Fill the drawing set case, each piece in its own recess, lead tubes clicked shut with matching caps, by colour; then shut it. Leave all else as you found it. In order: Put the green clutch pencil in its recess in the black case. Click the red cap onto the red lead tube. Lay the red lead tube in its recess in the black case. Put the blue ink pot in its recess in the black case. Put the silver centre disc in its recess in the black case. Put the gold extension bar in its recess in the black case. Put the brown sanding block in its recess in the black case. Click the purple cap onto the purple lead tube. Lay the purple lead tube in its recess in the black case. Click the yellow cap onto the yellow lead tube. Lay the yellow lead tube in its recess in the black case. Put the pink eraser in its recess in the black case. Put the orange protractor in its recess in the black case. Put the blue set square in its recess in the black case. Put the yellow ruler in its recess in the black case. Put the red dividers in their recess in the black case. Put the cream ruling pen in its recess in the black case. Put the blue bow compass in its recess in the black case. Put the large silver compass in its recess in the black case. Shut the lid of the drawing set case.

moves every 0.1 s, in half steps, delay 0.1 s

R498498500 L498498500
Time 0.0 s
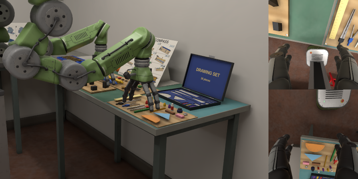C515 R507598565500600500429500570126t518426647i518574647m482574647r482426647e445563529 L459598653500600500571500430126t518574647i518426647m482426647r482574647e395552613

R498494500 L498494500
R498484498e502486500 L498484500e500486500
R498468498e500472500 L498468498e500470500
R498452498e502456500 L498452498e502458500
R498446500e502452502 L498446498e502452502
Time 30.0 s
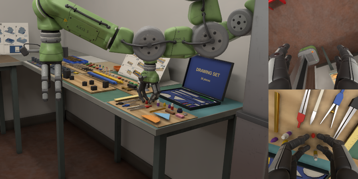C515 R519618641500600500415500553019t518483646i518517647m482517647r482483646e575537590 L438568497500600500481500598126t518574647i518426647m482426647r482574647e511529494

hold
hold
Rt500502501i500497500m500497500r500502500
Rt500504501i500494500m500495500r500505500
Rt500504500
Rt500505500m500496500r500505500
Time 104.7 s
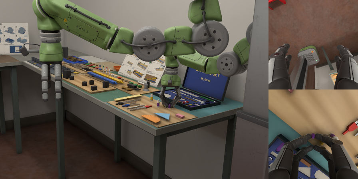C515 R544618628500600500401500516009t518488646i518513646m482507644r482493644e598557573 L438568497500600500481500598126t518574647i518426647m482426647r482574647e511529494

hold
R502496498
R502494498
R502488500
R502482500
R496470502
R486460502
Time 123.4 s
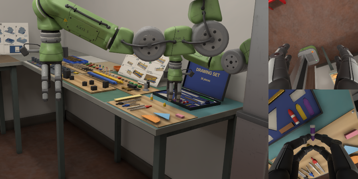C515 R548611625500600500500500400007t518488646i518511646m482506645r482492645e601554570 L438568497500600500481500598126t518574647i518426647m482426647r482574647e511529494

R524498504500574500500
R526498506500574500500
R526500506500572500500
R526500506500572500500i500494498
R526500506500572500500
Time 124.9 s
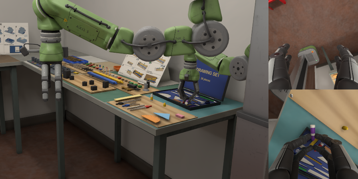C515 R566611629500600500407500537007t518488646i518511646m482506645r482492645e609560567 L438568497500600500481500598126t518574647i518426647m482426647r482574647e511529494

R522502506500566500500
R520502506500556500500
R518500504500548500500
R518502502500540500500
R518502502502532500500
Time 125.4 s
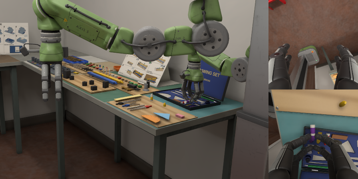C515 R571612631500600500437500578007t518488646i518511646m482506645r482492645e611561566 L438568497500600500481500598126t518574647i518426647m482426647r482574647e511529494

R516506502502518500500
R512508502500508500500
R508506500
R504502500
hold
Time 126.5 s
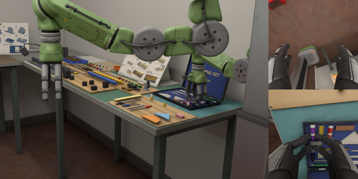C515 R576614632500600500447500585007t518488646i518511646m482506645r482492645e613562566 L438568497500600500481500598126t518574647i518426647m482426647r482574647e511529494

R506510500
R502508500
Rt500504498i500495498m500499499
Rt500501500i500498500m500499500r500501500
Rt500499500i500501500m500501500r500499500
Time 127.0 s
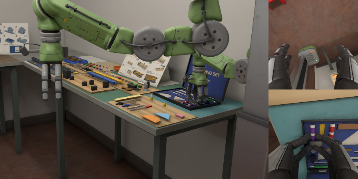C515 R577617633500600500447500585007t518488646i518511646m482506645r482492645e613562565 L438568497500600500481500598126t518574647i518426647m482426647r482574647e511529494

Rt500499500i500501500m500501500r500498500
Rt500498500i500502500m500502500r500497500
Rt500497500i500503500m500503500r500497500
Rm500503500r500497500
Ri500503500m500506501r500496501
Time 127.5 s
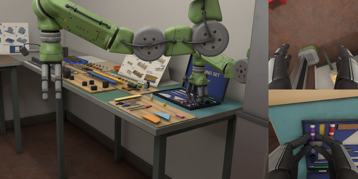C515 R577617633500600500447500585012t518485647i518514647m482508645r482490645e613562565 L438568497500600500481500598126t518574647i518426647m482426647r482574647e511529494

Rm500506502r500496502
Rr500496502
Rm500503501r500497501
Rm500502500
hold
R502496498t500499500m500502500r500499500
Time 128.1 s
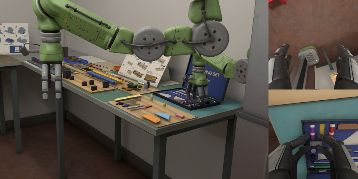C515 R577617633500600500447500585017t518484647i518517647m482515646r482484647e613562565 L438568497500600500481500598126t518574647i518426647m482426647r482574647e511529494

R500484498r500499500
R492470500
R466464500500488500500
R434468501500476500500
R404480501500464500500
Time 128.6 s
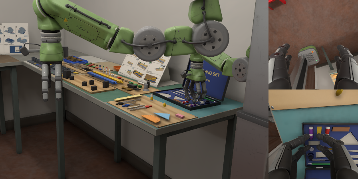C515 R572611633500600500442500582018t518483647i518517647m482517646r482483647e611561567 L438567497500600500481500598126t518574647i518426647m482426647r482574647e511529494

R390492503500456502500
R396498501500458502500
R410502501500462500500
R428504501500472502500
R446508500500480502500
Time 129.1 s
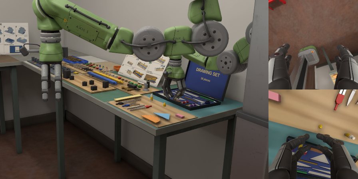C515 R547610634501600500418501558018t518483647i518517647m482517646r482483647e598556575 L437568497500600500481500598126t518574647i518426647m482426647r482574647e511529494

R468512498500490502500
R486512500
R498508500
hold
hold
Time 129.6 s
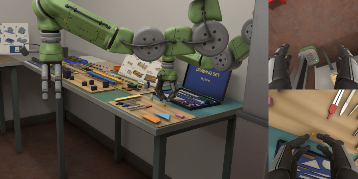C515 R540613634500600500415500553018t518483647i518517647m482517646r482483647e593554578 L438568497500600500481500598126t518574647i518426647m482426647r482574647e511529494

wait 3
R504508498
R506518498
R506524498
R504520500
R502514500
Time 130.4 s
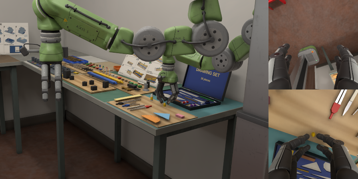C515 R541616634500600500415500553018t518483647i518517647m482517646r482483647e594554578 L438568497500600500481500598126t518574647i518426647m482426647r482574647e511529494

R502510500
hold
hold
Rt500503500i500497500m500498500r500503500
Rt500505500i500495500m500495500r500505500
Rt500505500i500495500
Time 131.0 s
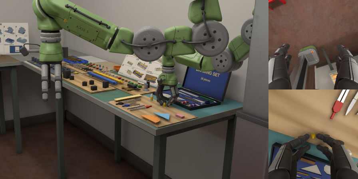C515 R541618634500600500415500553017t518483647i518516647m482517646r482484647e594555578 L438568497500600500481500598126t518574647i518426647m482426647r482574647e511529494

Rt500504500m500495500r500504500
Rt500503498i500494497m500496498r500504498
Rt500505497i500492496m500494497r500506497
Rt500504498
Rt500506499i500492498m500496499r500505499
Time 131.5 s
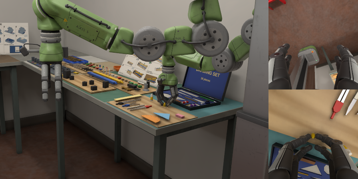C515 R541618634500600500415500553009t518487646i518512646m482510645r482490645e594555578 L438568497500600500481500598126t518574647i518426647m482426647r482574647e511529494

hold
Rt500506498
Rr500502499
hold
R502498498
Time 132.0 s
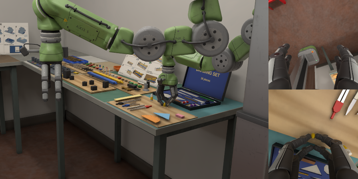C515 R541618634500600500415500553009t518488647i518512647m482508645r482494645e594555578 L438568497500600500481500598126t518574647i518426647m482426647r482574647e511529494

R502494498
R502488500
R502480502
R498470508
R490464516
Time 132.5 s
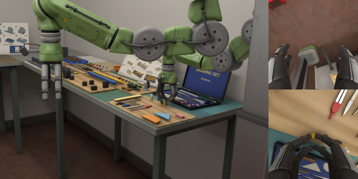C515 R540615634500600500415500553009t518488647i518512647m482508645r482494644e594554578 L438568497500600500481500598126t518574647i518426647m482426647r482574647e511529494

R474462540500504500500
R460468560500506500500
R455474568500508500500
R458482564
R466488554502506502500
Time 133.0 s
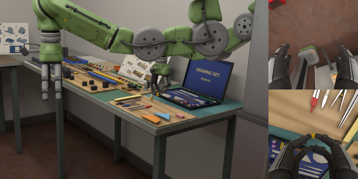C515 R532608646501600500417501556009t518488647i518512647m482508645r482494644e585545588 L438568497500600500481500598126t518574647i518426647m482426647r482574647e511529494

R474492540502504502500
R484498524
R492502512
hold
R500500502
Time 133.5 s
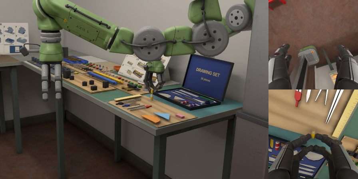C515 R526608654500600500418500558009t518488647i518512647m482508645r482494644e577533597 L438568497500600500481500598126t518574647i518426647m482426647r482574647e511529494

hold
hold
R504502498
R502504498
R502508498
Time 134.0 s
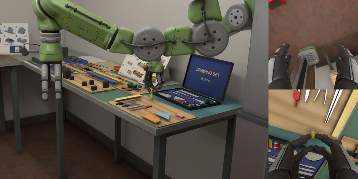C515 R526608655500600500418500558009t518488647i518512647m482508645r482494644e577533598 L438568497500600500481500598126t518574647i518426647m482426647r482574647e511529494

R502508500
R504508500
R504508498t500504498i500493497
R504508498t500501500i500497499m500499500r500501500
Rt500499501i500500499m500501500r500499500
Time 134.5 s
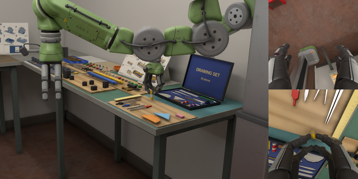C515 R526610655500600500418500558009t518488646i518513647m482508645r482494644e577532598 L438568497500600500481500598126t518574647i518426647m482426647r482574647e511529494

Rt500498501i500501500m500502500r500498500
Rt500498500i500502500m500502500r500498500
Rt500497499i500502500m500503500r500497500
R504498498t500497499i500503500m500504500r500496500
Rt500498500m500504501r500495501
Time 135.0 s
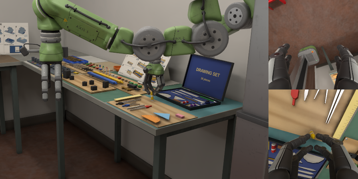C515 R526611655500600500418500558015t518485646i518515647m482510645r482491645e577532598 L438568497500600500481500598126t518574647i518426647m482426647r482574647e511529494

Rm500505501r500494501
Rr500495502
Rm500503501r500496501
R504492498m500502501
R504484498
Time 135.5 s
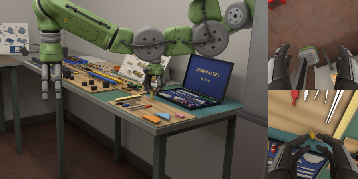C515 R526611655500600500418500558018t518483647i518517647m482515646r482484646e577532598 L438568497500600500481500598126t518574647i518426647m482426647r482574647e511529494

R506476498t500505500i500494500m500496501r500504501
R508476496
R506480496t500505500i500494499m500495500r500504500
R504492498t500505500i500494500m500494500r500506500
R502500500t500505500i500494500m500494500r500506500
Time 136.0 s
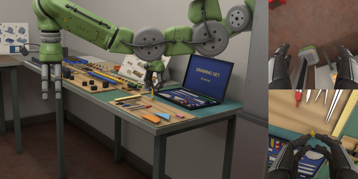C515 R527606654500600500418500558007t518488647i518512647m482512647r482487647e578534597 L438568497500600500481500598126t518574647i518426647m482426647r482574647e511529494

R504504500t500505500i500495500m500494500
R504504498t500505500i500495500m500495500r500506500
R504504498t500510496i500485493m500486493r500514493
R504506498t500522487i500467479m500468479r500532479
R506512496t500532478i500455463m500456464r500544464
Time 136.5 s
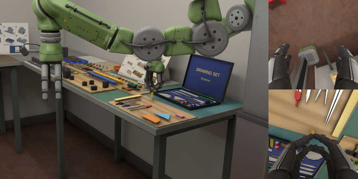C515 R527607655500600500418500558000t518495646i518506647m482505647r482494647e578533597 L438568497500600500481500598126t518574647i518426647m482426647r482574647e511529494

R506516496t500527482i500460470m500461471r500538471
R508522496t500522486i500465476m500466477r500533477
R508524496t500518490i500470482m500472483r500528483
Rt500513493i500475486m500477487r500523487
Rt500509497i500481491m500483492r500517492
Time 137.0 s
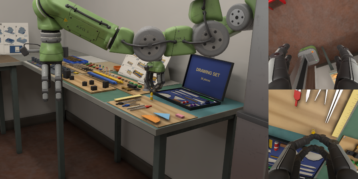C515 R526608655499600501418499558000t518497644i518507647m482505646r482495646e578533598 L438567497500600500481500598126t518574647i518426647m482426647r482574647e511529494

Rt500505499i500487495m500489496r500510496
Rt500503499i500489495m500491496r500509496
Rt500503499i500488495r500509496
R510524494
R510526494
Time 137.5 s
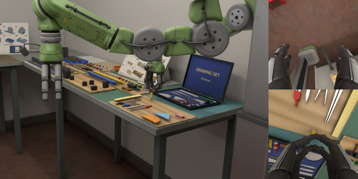C515 R526608655499600500418499558000t518498644i518508647m482505647r482494647e578533598 L438568497500600500481500598126t518574647i518426647m482426647r482574647e511529494

R510528492
R512532492
hold
R512532492
hold
